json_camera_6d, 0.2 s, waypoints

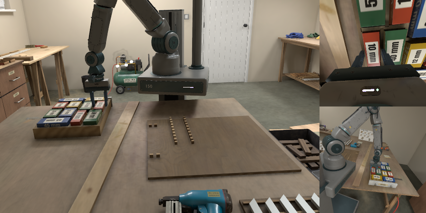R -295 -13 1305, 3 94 34, -100 4 -3, 51. Base. Camera 485, -3 -94 -34
{"arm": {"position": [-0.295, -0.013, 1.305], "rotation": [0.044, 0.336, -0.941, -0.999, 0.042, -0.031], "gripper": 0.051}, "base": [0.000, 0.000, 0.000]}

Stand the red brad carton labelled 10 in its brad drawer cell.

{"arm": {"position": [-0.295, -0.025, 1.301], "rotation": [0.044, 0.335, -0.941, -0.999, 0.043, -0.032], "gripper": 0.045}, "base": [0.000, 0.000, -0.001]}
